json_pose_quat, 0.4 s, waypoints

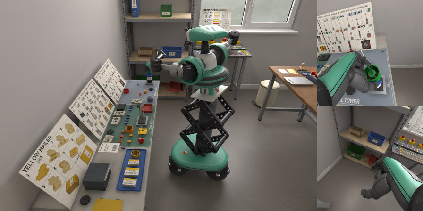R 480 -401 321, 30 24 -92, 62 -78 0, 43, tips 15 7 124, 15 86 125, 6 44 74, -10 40 66, -21 39 60. L 644 -23 151, 33 -21 -92, -54 -84 0, 31, tips 15 -15 124, 15 -78 126, 6 -44 66, -10 -41 59, -21 -40 54. Base. Camera -600 1348 942, 53 -65 -55, -78 -63 -1
{"right": {"position": [0.480, -0.401, 0.321], "rotation": [0.066, -0.925, -0.324, -0.187], "gripper": 0.043, "thumb": [0.015, 0.007, 0.124], "index": [0.015, 0.086, 0.125], "middle": [0.006, 0.044, 0.074], "ring": [-0.010, 0.040, 0.066], "little": [-0.021, 0.039, 0.060]}, "left": {"position": [0.644, -0.023, 0.151], "rotation": [0.057, 0.940, -0.275, 0.193], "gripper": 0.031, "thumb": [0.015, -0.015, 0.124], "index": [0.015, -0.078, 0.126], "middle": [0.006, -0.044, 0.066], "ring": [-0.010, -0.041, 0.059], "little": [-0.021, -0.040, 0.054]}, "base": [0.000, 0.000, 0.000]}

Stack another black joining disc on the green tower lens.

{"right": {"rotation": [0.066, -0.925, -0.323, -0.187], "gripper": 0.042, "middle": [0.006, 0.044, 0.073], "little": [-0.022, 0.039, 0.060]}, "left": {"gripper": 0.042, "thumb": [0.015, -0.008, 0.124], "index": [0.015, -0.086, 0.126], "middle": [0.006, -0.044, 0.073], "ring": [-0.010, -0.041, 0.062], "little": [-0.021, -0.040, 0.056]}}
